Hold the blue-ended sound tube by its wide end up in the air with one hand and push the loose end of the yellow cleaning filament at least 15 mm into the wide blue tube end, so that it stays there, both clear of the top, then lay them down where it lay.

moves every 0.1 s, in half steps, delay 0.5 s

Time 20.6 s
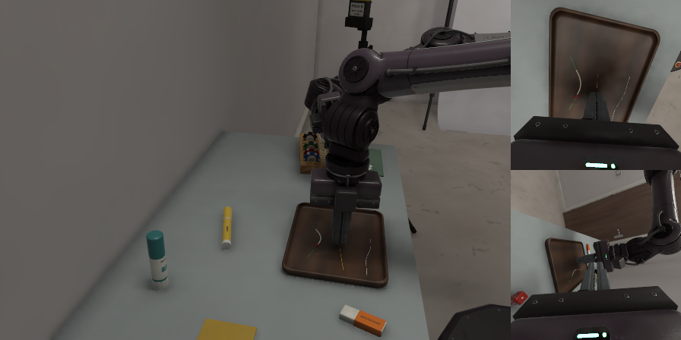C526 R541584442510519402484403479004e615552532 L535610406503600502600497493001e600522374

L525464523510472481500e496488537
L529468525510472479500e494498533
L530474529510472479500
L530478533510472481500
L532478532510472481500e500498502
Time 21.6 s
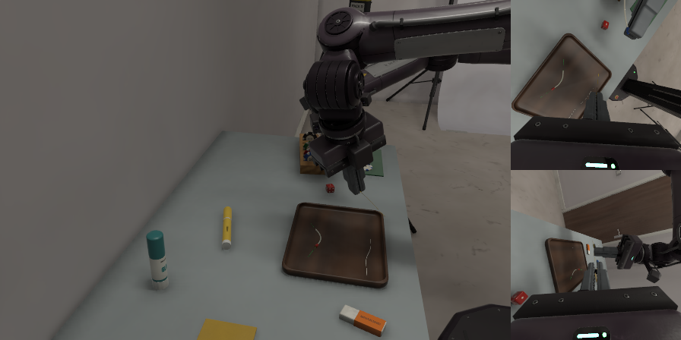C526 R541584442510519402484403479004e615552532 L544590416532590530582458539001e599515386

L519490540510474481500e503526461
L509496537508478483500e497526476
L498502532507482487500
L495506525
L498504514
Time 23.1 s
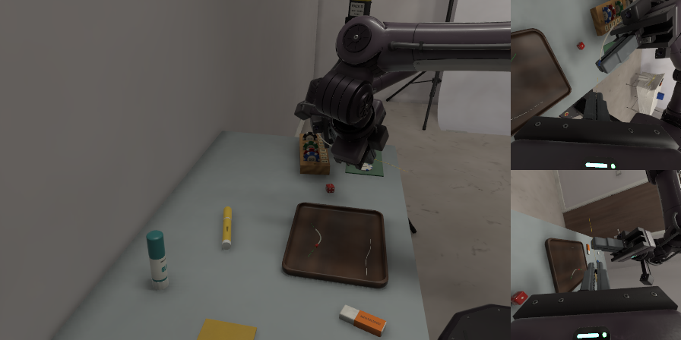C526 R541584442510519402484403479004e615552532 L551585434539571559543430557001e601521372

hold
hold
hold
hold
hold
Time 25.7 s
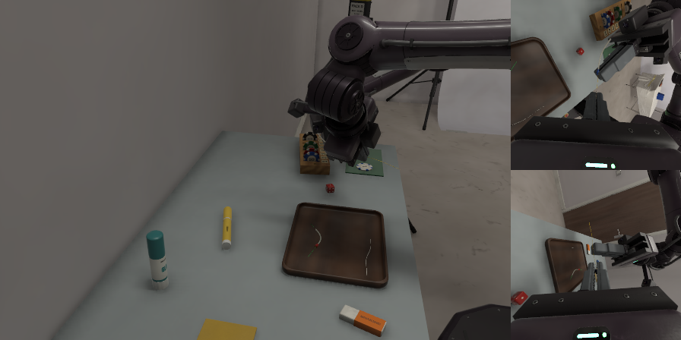C526 R541584442510519402484403479004e615552532 L549585437539571559543430557001e599521376

L500500504
L497500506
L495498509
L493496509
L493498507
L495498507
L497498506
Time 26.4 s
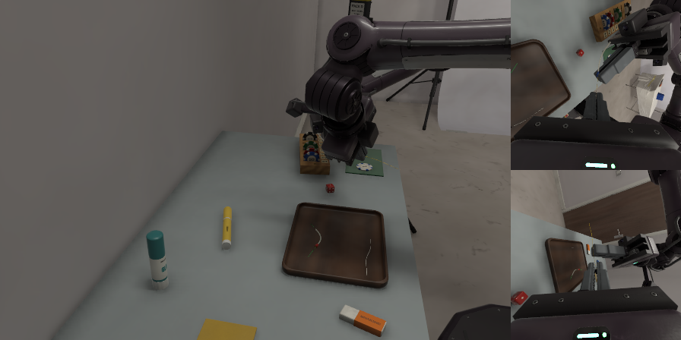C526 R541584442510519402484403479004e615552532 L548585437539571559543430557001e599521378

L497498506500498500500
hold
hold
hold
hold
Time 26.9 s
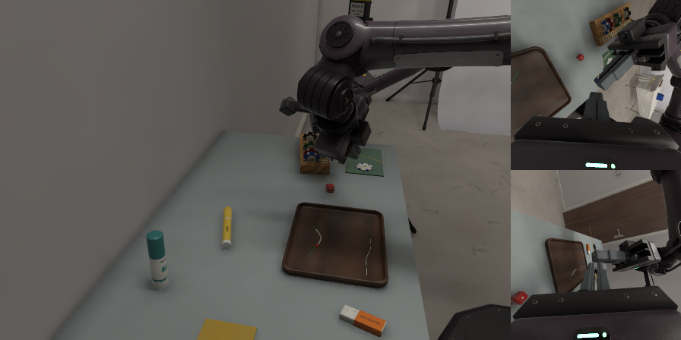C526 R541584442510519402484403479004e615552532 L545584439539571559543430557001e597520382

hold
hold
hold
hold
L504498502500500500512
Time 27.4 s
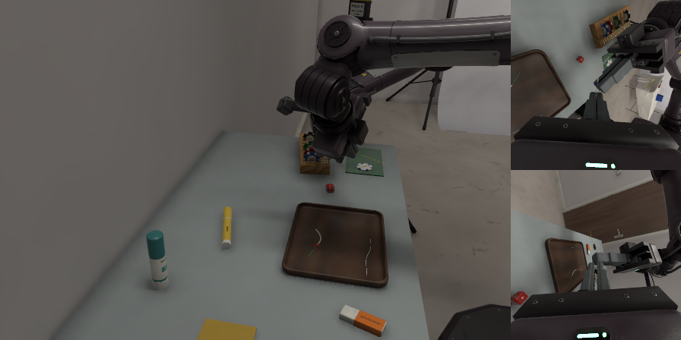C526 R541584442510519402484403479004e615552532 L544584439539571559542430557001e597521382

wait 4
L503494496
L501486488
L498478482
L499474476
L502478480
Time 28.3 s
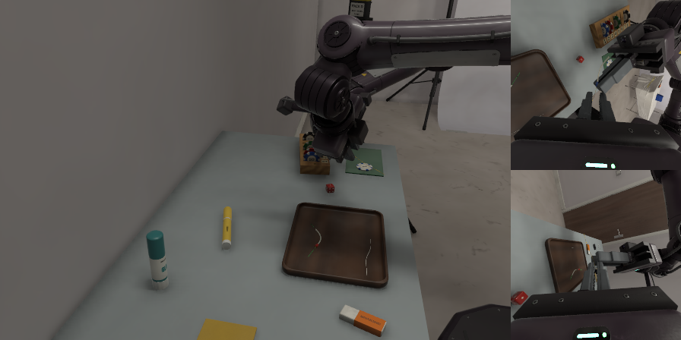C526 R541584442510519402484403479004e615552532 L544584439539571559542430557013e597521382

hold
hold
hold
hold
hold
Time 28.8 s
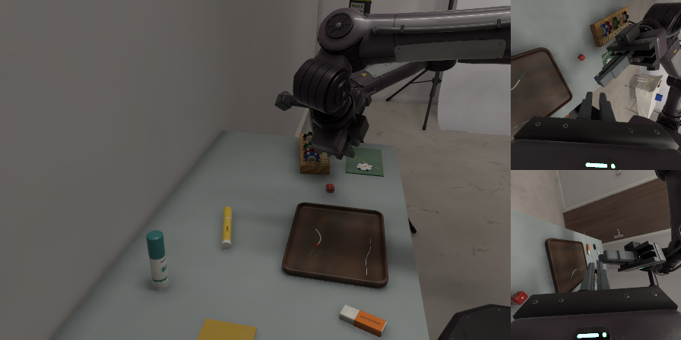C526 R541584442510519402484403479004e615552532 L543580434538571559542430557013e599516383

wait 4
L497498478499498508500
L492498453500494518500
L487496429501490526500
R506496497 L486496415500490530500
R505498489501506492500 L483498411498488531500
R506500483504514483500 L481498412498488531500
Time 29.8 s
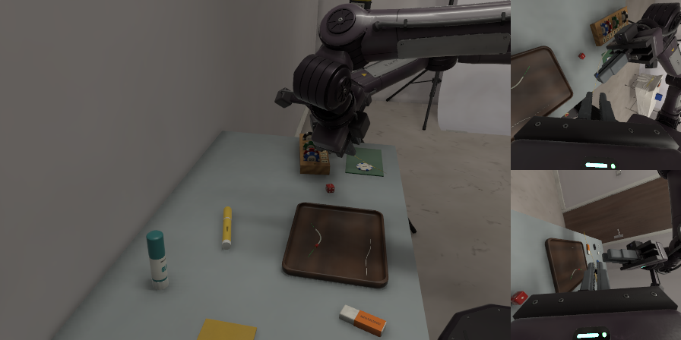C526 R541584442510519402484403479004e615552532 L543579432537572559544431557013e600516381

R507500477505520477500 L481496412498490532500
R509500471507522473500 L482496414498488532500e539532439
R508500467507524473500e498472500 L481496412498488531500
R506502467509524473500 L483498411498488531500
R506500469507524473500 L482496414498488532500e541540453
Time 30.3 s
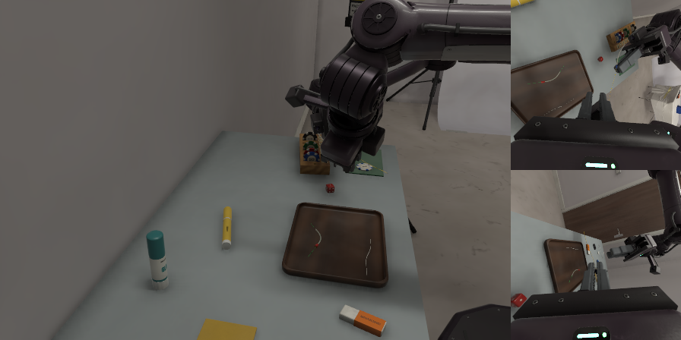C526 R541584440508520402479405479004e616550533 L538579411512578561554443562013e611518358

R506500469507524473500 L484496413500490530500
R506502469507524473500e500492496 L484498417498492520500
R506504469507524471500 L483496427499496512500
R505506471509524471500 L487496445
R504506469509524473500 L493498461
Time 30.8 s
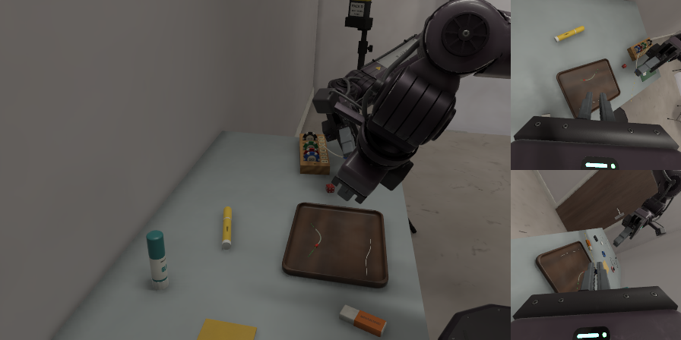C526 R543584431493526404451415480004e617542535 L532579386481578559561462569013e624528341

R505506471507524473500 L497496478
R507512473507524473500
R505514475507524473500
R505516475507524473500
R504522479509524473500
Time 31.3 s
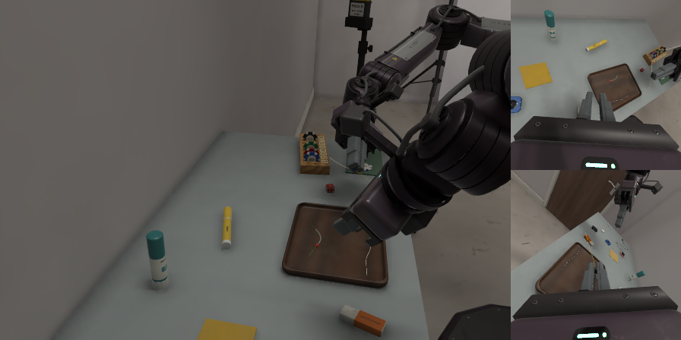C526 R543586421478538410424435491004e616538533 L527578365468575558563470572013e626530339

R502524484509524473500
R501526488507524473500
R501528490507524471500
R501530494507524471500
R502530496507524473500
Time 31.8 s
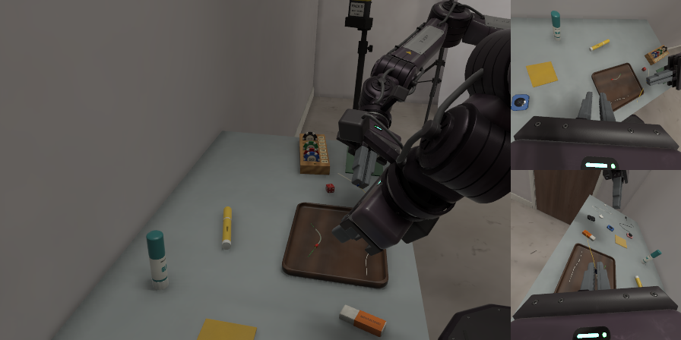C526 R544591414471551419409458506004e615536526 L527578364468575558563471572013e625529340

R502530498507524473500
R500530500509524473500
R500530502507520477500
R502530502506516481500
R502526502503510490500
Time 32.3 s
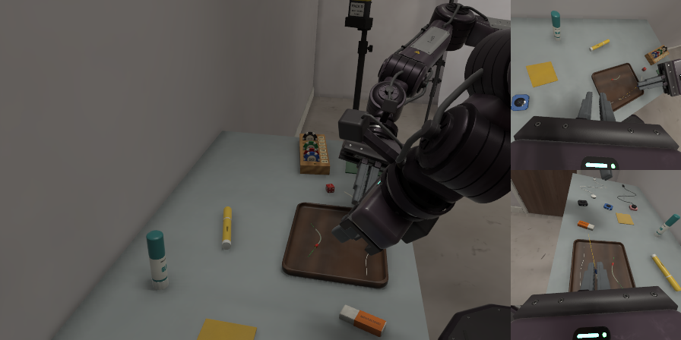C526 R544599411469564429405481524004e613537517 L527578364468575558563471572013e625529340

R502522502
R502520502500500500500
R502518504
R502514502
R502510502
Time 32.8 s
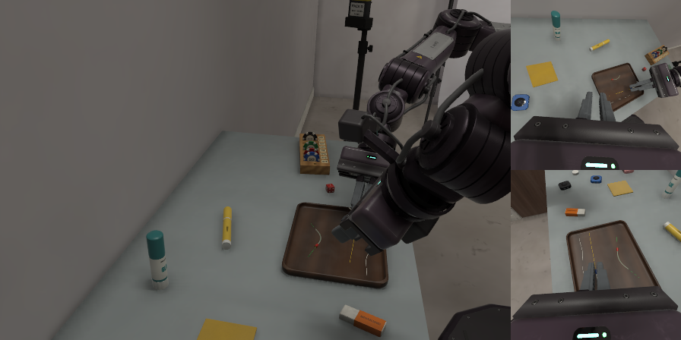C526 R543608411472574439409499541004e613540509 L527578364468575558563471572013e625529340

hold
hold
R502500502500500500510
hold
hold
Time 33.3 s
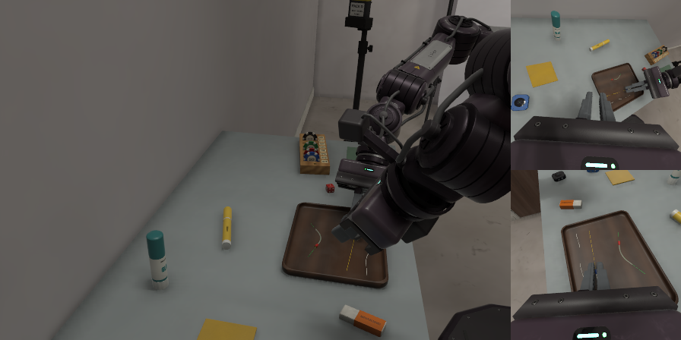C526 R543613411472574439409500542004e613543509 L527578364468575558563471572013e625529340

hold
hold
R504500502
R504498502
R504492502
R504480502
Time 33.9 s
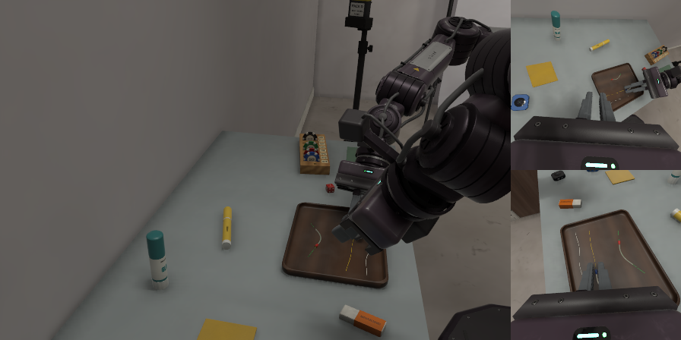C526 R543613411472574439409500542014e612543509 L527578364468575558563471572013e625529340

R502458504
R505438505
R510426515
R515424526
R516434534
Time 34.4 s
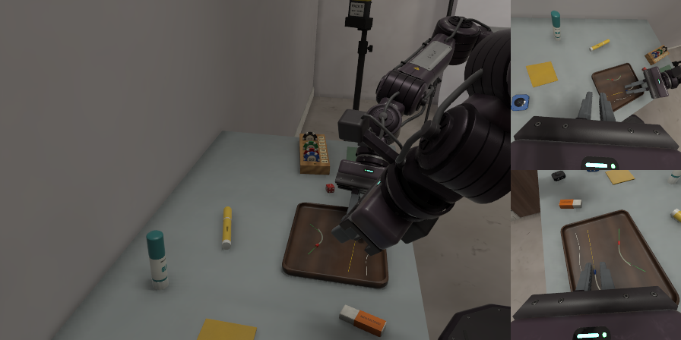C526 R543611411472574439409500542014e613542509 L527578364468575558563471572013e625529340

R518450534
R513466527
R510478519
hold
hold
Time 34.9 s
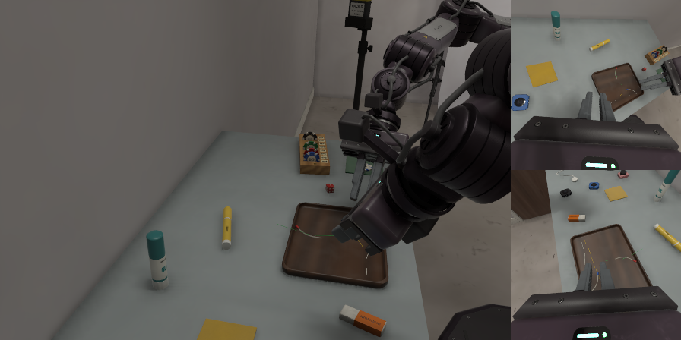C526 R546592417472574439409500542014e614532516 L527578364468575558563471572013e625529340

hold
hold
hold
hold
R506498517 L499506522494492499500
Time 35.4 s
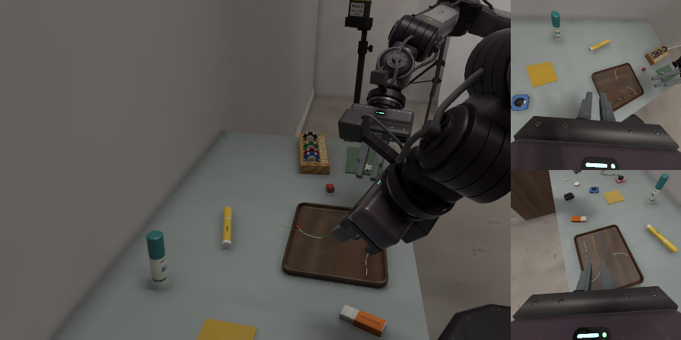C526 R547589420472574439409500542014e615529521 L527578364468575558563471572013e625529340

R512498533 L493514545489484495500
R514496549 L490518568485478494500
R517498554 L487522580483472492500
R517498554 L486524582483470492500
R516498548 L484524583483472492500
R512500537 L484524583481472492500e450468550
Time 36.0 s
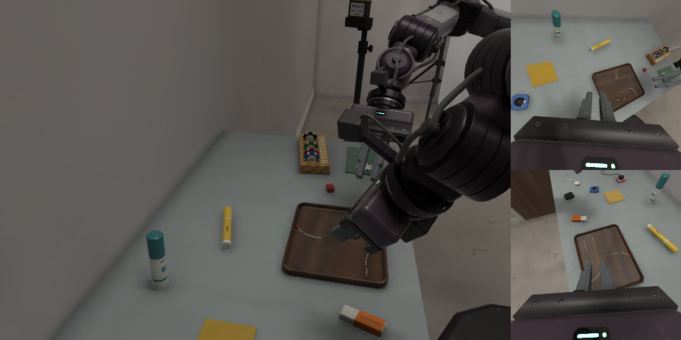C526 R548589422472575440409500542014e616529525 L526580367467577555559472575013e626530339

R509500527 L486524582481470492500
R506498515 L486522582483470492500
L485528580483470490500
L481536573481472492500
L480544565483474492500
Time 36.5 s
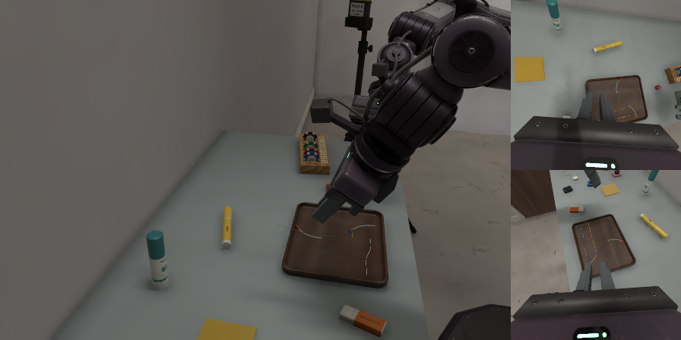C526 R552588436472574439409500542014e620528537 L522586389462587532536482592013e618527346

L481550543489484495500
R504498502 L482552520
L488540503
L494522501
L498508502
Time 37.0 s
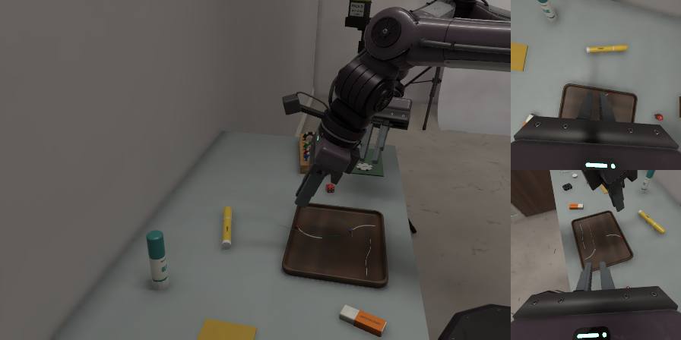C526 R552589438472574439409500542014e620528539 L516597412466594503505498600013e602522369

hold
hold
hold
hold
hold
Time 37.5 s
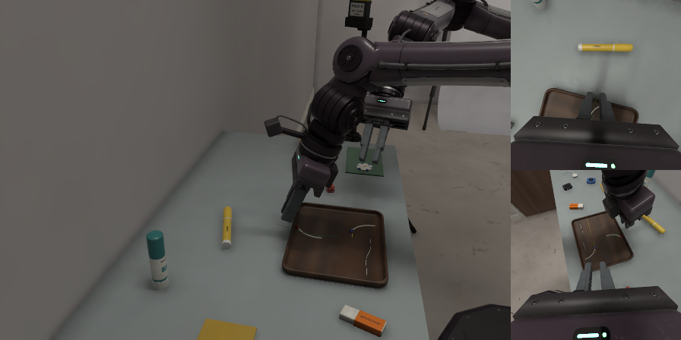C526 R552588438472574439409500542014e620528539 L512607415466594501503500600013e598527375

hold
L502496500
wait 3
L496514502500500500497
L492526503
L494524503
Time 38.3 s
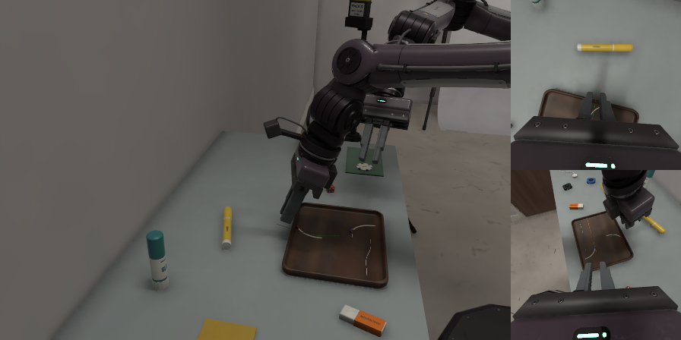C526 R552588438472574439409500542014e620528539 L512606415466594501503500600013e598527375

L496514502
L500506500500500500497
hold
L502498502500500500506
hold
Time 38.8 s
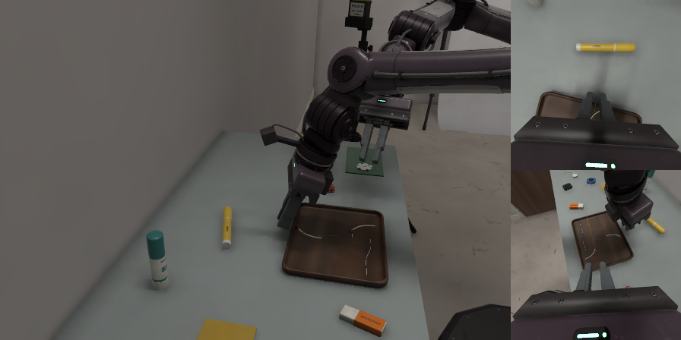C526 R552589438472574439409500542014e620528539 L510611415466594501503500600009e596529376

hold
hold
hold
hold
hold
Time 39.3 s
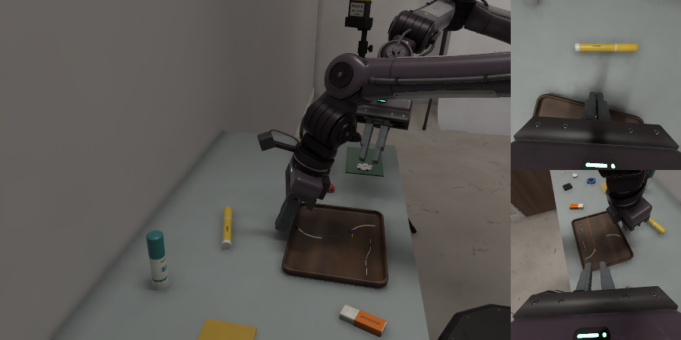C526 R552588438472574439409500542014e620528539 L510612415466594501503500600003e596530377

L504498500500500502497
hold
hold
hold
hold
hold
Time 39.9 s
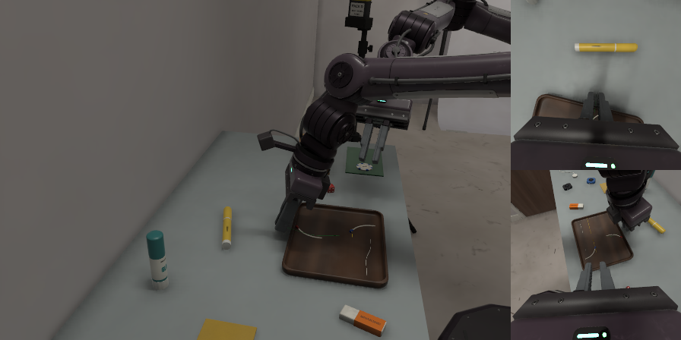C526 R552588438472574439409500542014e620528539 L510612415466594501503500600008e596530376

hold
hold
L502498502500500500509
hold
hold
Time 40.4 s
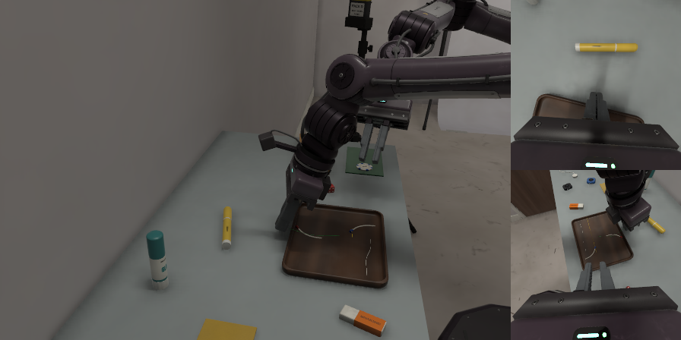C526 R552588438472574439409500542014e620528539 L510612415466594501503500600000e596530376

hold
hold
hold
hold
hold
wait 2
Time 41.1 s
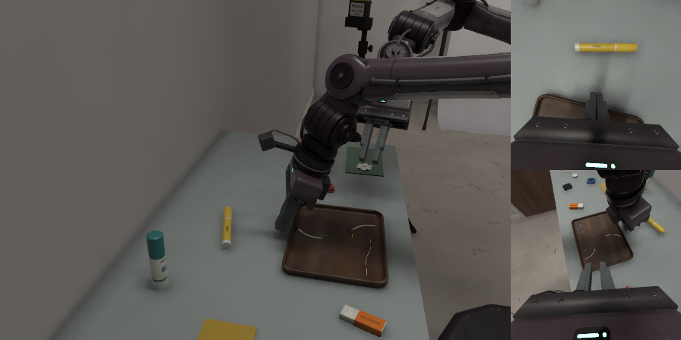C526 R552588438472574439409500542014e620528539 L510612415466594502503500600000e596530376

L504496502500500500497
hold
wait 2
L502498500498500500497
hold
hold
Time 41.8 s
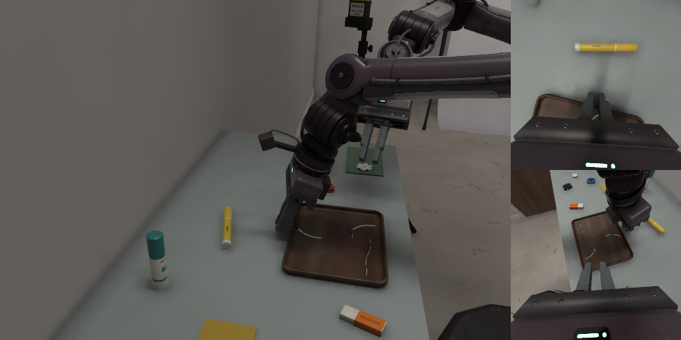C526 R552588438472574439409500542014e620528539 L510612415466594502503499600003e596530376

hold
L502498502500500500509
hold
hold
hold
hold
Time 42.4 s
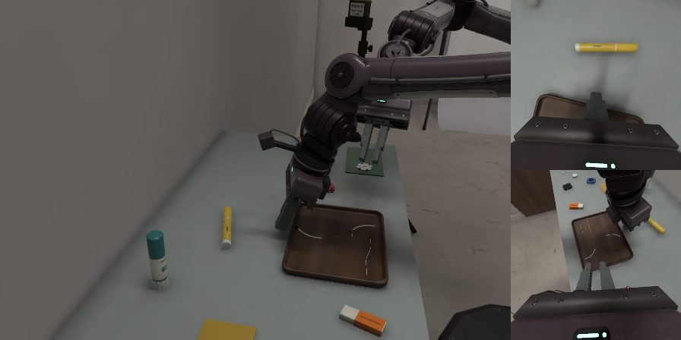C526 R552588438472574439409500542014e620528539 L510612415466594501503500600000e596529376

hold
hold
hold
L504498502500500500497
hold
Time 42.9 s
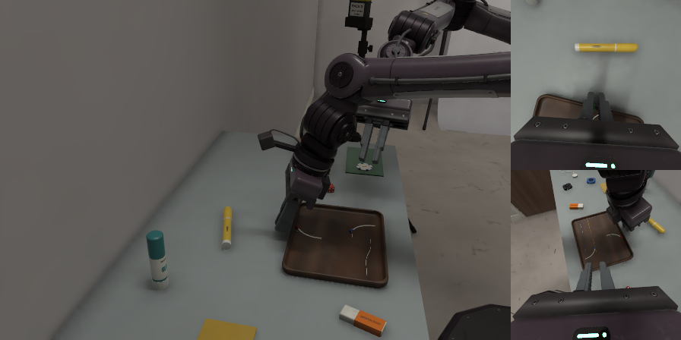C526 R552588438472574439409500542014e620528539 L510612415466594501503500600008e596530377

hold
hold
hold
hold
hold
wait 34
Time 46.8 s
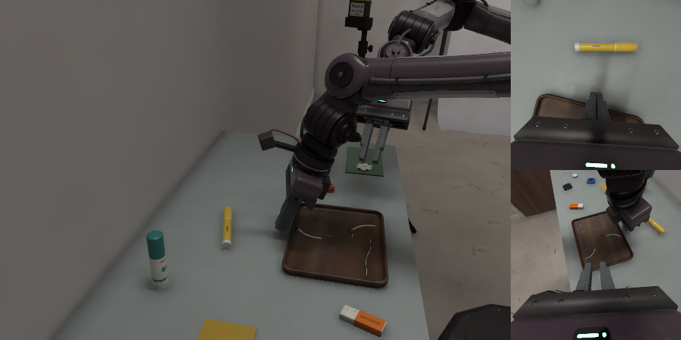C526 R552588438472574439409500542014e620528539 L510612415466594501503500600001e596530377

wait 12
L502492500
L502488498
L502484498
L502482498
L502484498
L502488498
hold
hold
hold
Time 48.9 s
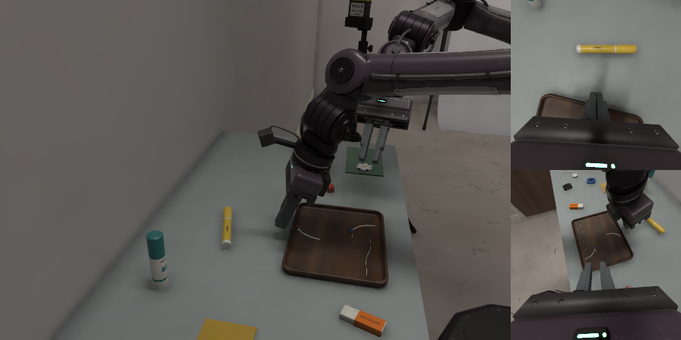C526 R552588438472574439409500542014e620528539 L509609414466594501503500600001e596528376

L504506500
L504514500
L502516498
L502510500
hold
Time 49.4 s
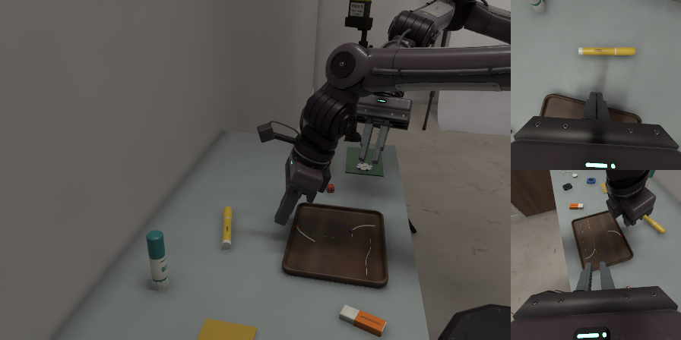C526 R552588438472574439409500542014e620528539 L509608414466594501503500600001e597528376

L504498502
hold
hold
L502498502500500500512
hold
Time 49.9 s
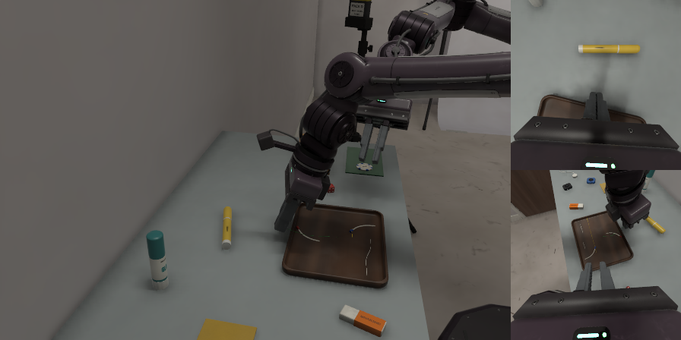C526 R552589438472574439409500542014e620528539 L509611413466594501503500600001e596529376

hold
hold
hold
hold
L504496500
L506488499
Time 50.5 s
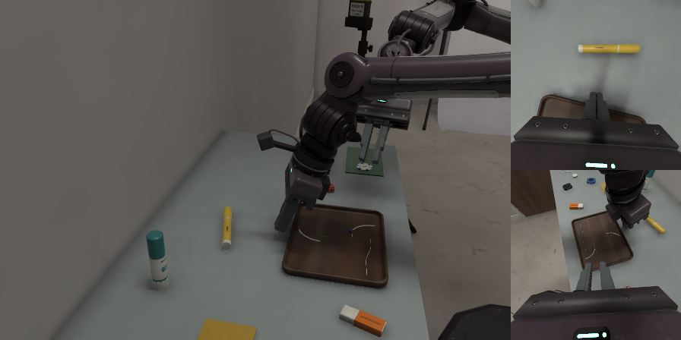C526 R552588438472574439409500542014e620528539 L509611413466594501503500600001e596529376

L508478499
L514470498500506496500
L520470498499512490500
L525476493496518482500
L531484492493524479500e494482533
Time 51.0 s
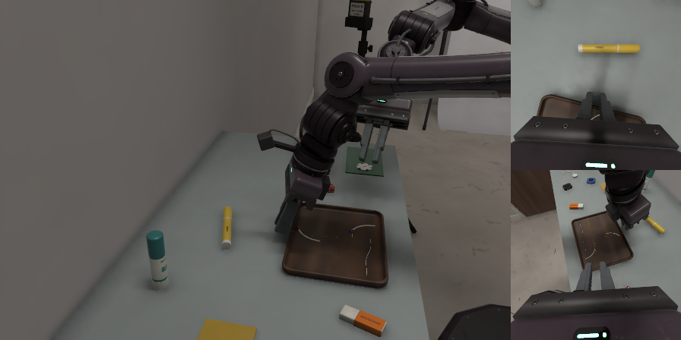C526 R552589438472574439409500542014e620528539 L510611413466594501503500600013e597529375

L535492492493526479500
L535498488495526478500
L535506488495526476500
L533510490493524479500
L523516493496518484500
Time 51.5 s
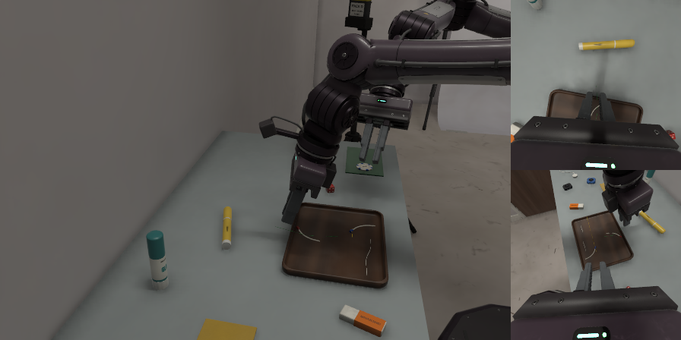C526 R552588438472574439409500542014e620528539 L515604412478598502517501599013e597524377

L514518496497512488500
L508516499
L506510501
L504504502500500500500
hold
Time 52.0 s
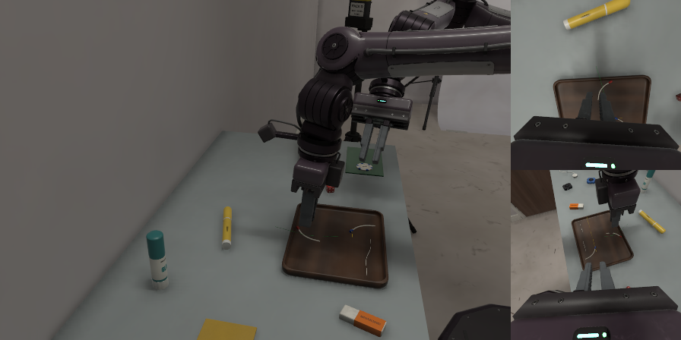C526 R552589438472574439409500542014e620528539 L522606409496600501538501593013e595524384

hold
hold
hold
hold
hold
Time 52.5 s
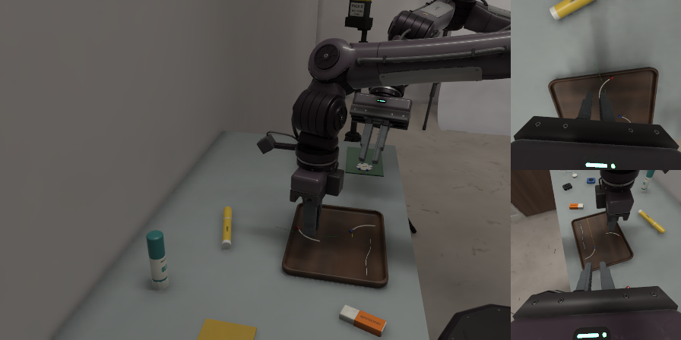C526 R552588438472574439409500542014e620528539 L523609408500600500541500591013e594526387

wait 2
L512500503500498500497
L519506504500496500496
L519512504500494500500
L515514504500494500500
L510514503
L506514501
L504514502
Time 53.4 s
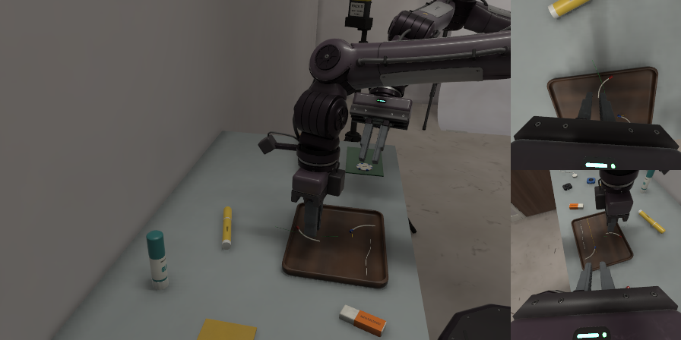C526 R552588438472574439409500542014e620528539 L525610409500600500540500592013e595525385

L504512502
hold
hold
hold
hold
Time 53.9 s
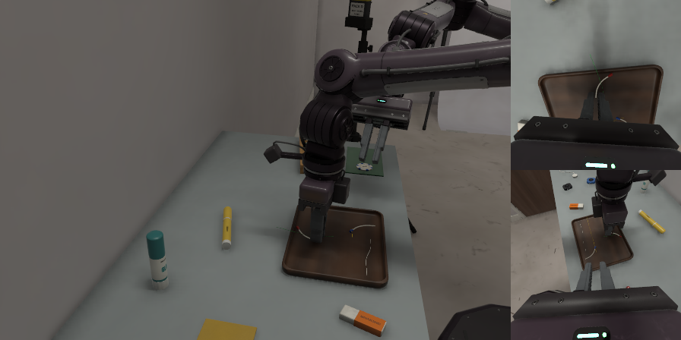C526 R552589438472574439409500542014e620528539 L526614409500600500538500593008e595527383

hold
L504500500500500500497
hold
hold
hold
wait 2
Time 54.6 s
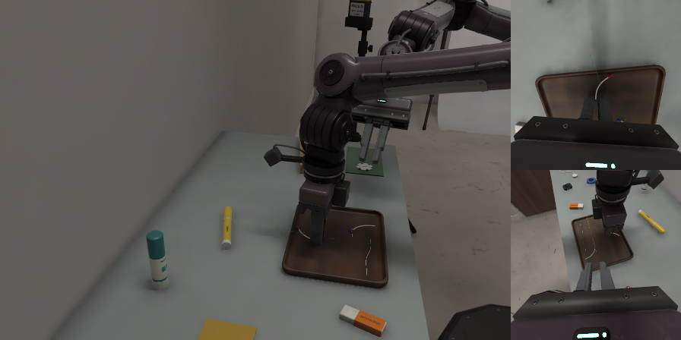C526 R552588438472574439409500542014e620528539 L526615409500600500538500593008e595528382

hold
hold
L506494499498500500496
L508488499
L506486501
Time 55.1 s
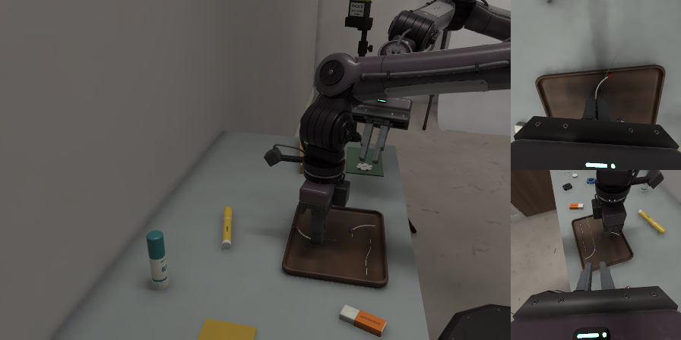C526 R552588438472574439409500542014e620528539 L526615409500600500538499593002e595528382

L506486501500500502508
hold
L504496502500500500500
hold
hold
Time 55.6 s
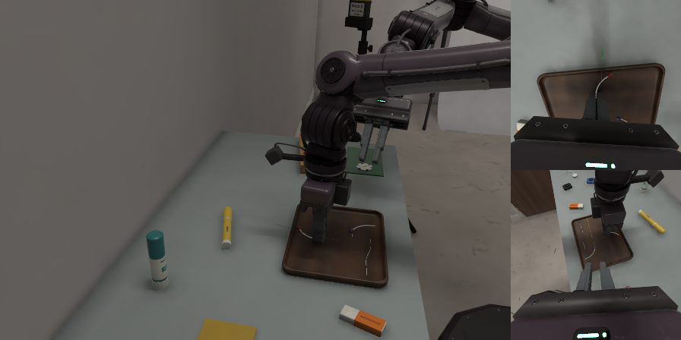C526 R552589438472574439409500542014e620528539 L527614409500600500538500593001e595527382

hold
hold
L502498500500500500508
hold
L504498502
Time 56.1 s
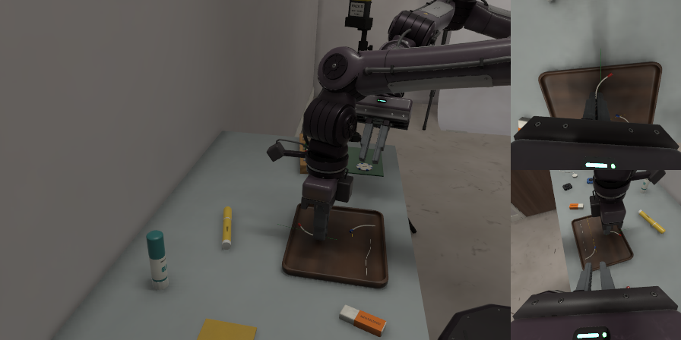C526 R552588438472574439409500542014e620528539 L527613409500600500538500593002e596526381

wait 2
L506498503500490500500
L513498505500478500500
L519498506500468500500
L521498508500458500500
L520498512500454500500
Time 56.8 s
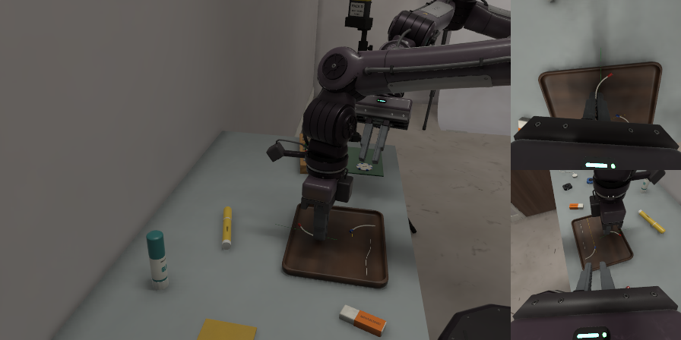C526 R552588438472574439409500542014e620528539 L527613409500600500538500593002e596526381

L518498512500454500500
L518498514500454500500e500502500
L518498514500456500500e501492506
L514496514500456500500e499496508
Re499496494 L512496513500454500500e497504506
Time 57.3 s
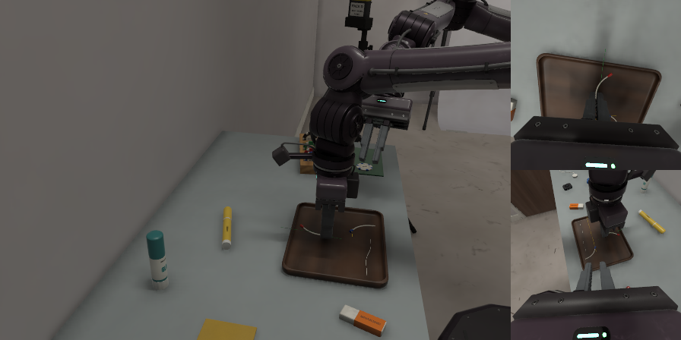C526 R552588438472574439409500542014e620528539 L531613411500600500505500600002e596527378

L510498513500454500500e497498510
L510498513500454500500e495496513
L508496513500454500500
L506498513500454500500
L503500512500454500500e494498519
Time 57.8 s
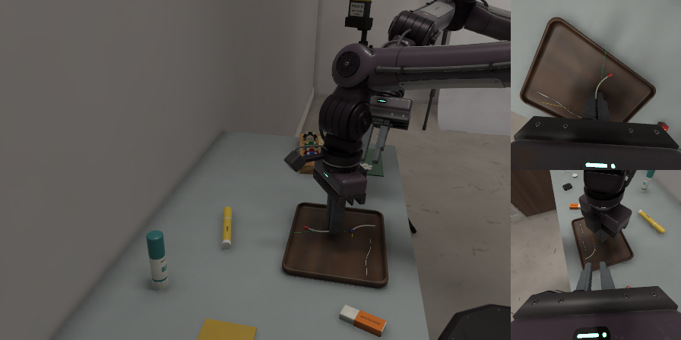C526 R552588438472574440409500542014e621528539 L535612414500600500462500593002e597527376

L499498512500454500500e495494523
L499496512500454500500
L499498512500456500500
L497498508500456500500e494502519
L497498506498454500500e495496523
